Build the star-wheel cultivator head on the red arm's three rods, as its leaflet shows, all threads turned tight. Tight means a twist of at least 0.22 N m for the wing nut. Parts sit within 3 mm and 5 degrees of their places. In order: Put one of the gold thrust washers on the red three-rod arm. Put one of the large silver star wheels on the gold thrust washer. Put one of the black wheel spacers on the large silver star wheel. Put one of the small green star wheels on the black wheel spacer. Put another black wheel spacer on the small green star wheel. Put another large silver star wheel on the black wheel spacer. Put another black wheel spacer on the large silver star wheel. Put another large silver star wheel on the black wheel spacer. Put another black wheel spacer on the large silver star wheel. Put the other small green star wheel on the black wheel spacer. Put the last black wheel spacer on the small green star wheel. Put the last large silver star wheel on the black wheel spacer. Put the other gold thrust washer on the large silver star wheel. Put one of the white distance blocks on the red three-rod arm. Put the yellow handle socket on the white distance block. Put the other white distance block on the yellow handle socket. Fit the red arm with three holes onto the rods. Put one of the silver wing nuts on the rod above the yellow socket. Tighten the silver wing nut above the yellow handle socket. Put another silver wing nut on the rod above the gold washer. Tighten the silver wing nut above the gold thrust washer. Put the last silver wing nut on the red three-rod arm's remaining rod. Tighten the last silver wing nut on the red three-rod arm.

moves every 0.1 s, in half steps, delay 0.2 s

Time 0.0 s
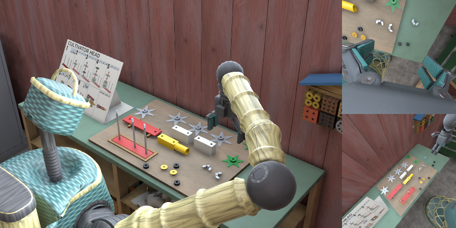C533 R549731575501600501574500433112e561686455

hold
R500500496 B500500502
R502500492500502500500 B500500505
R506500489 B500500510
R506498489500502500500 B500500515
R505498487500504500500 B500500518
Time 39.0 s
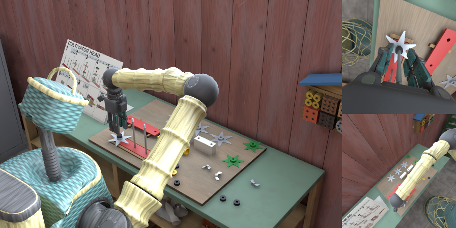C533 R443776658500600500567500574036e526690576

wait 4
R500470500
R500438500e498478483
R500406500e496470478
R503390499e493464474
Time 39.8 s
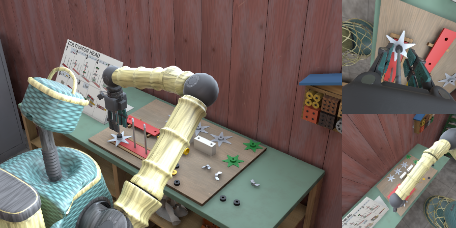C533 R443770658500600500567500574036e526687574

R516386495500502500500e499460463
R536402487500504500500e513468457
R571448477500508500500e541486447
R600498465498510499500e566504440
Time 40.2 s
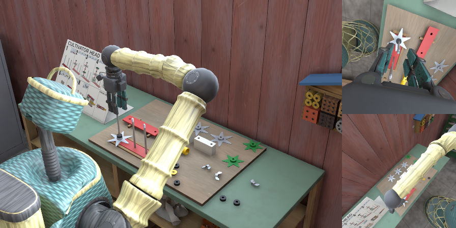C533 R447746657500600501568500573036e526680567

R614528461498510499500e577516436
R612534460500510500503e575520435
R609536460500510500500e571522434
R609536460498512499500e567524434
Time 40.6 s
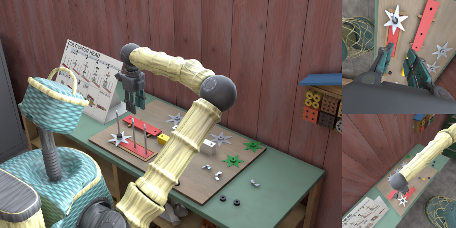C533 R470749649500600501573500568038e542682553

R611536461498512499500e562526433
R608536462500510500500e559528432
R608536462500510500500e556530432
R609534460498510499500e552530432
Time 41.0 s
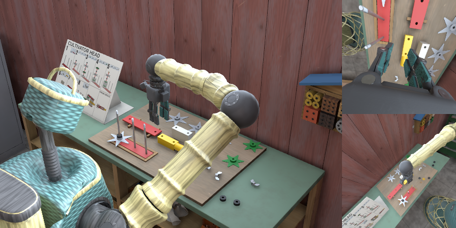C533 R494757640499600501579500562039e556688538

R609534460498510499500e547532432
R608536462499512497500e544534433
R608534462501512498500e542536434
R610534463500510500503e537534434
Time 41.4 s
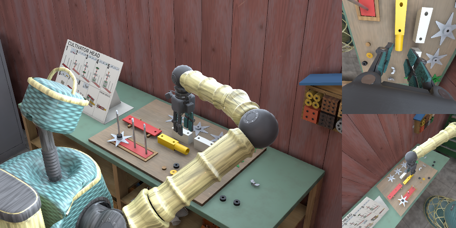C533 R518765632499600500584500555039e568696522

R610534463498510499500e533532434
R608536462499510497500e530536439
R606536461499510497500e527536440
R603534464500510500500e522534446
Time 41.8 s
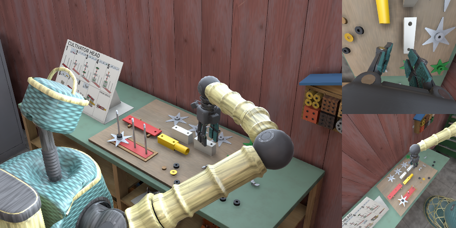C533 R543773623500600500588500548042e575704508

R582534473500508500500e517528459
R555530482499506497500e511520474
R525518491
R506504497
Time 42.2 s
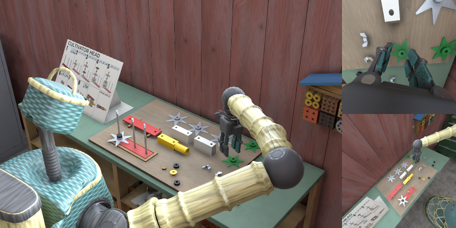C533 R561781617499600500590500543042e579710499

R498498499500500500500
hold
R499500502
hold
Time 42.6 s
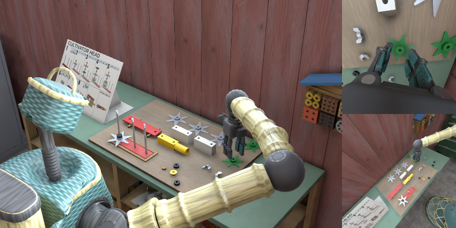C533 R562781616500600500591500542042e580711498

hold
hold
R498518504
R499536506
R499542506
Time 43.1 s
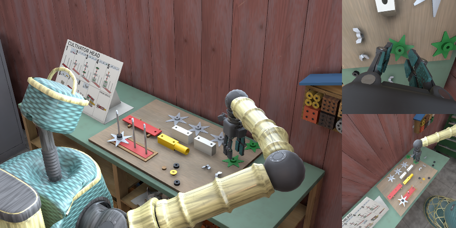C533 R562782617500600500591500542042e580711499

R501534503
R500518500
hold
hold
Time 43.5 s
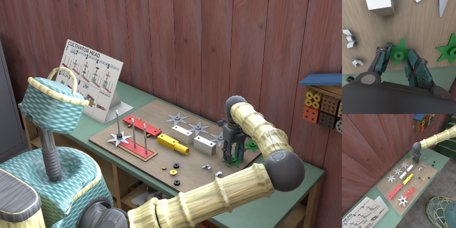C533 R562790617500600500591500542042e580713500

R498498499500500500474
Re503506499
hold
R499500502
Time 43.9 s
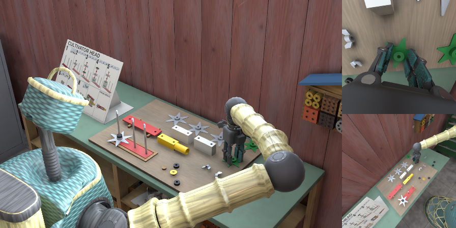C533 R562790617500600500591500542021e580713500

hold
R499500502500500500492
R500500500
hold
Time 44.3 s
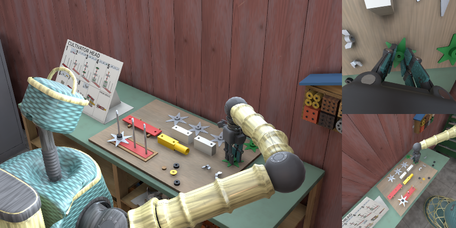C533 R562790617500600500591500542021e581713500

hold
R500470500
R496438503
R478412507500498500500e486468501
R456402515500496500500e482462513
R428418525498494499500e477456531
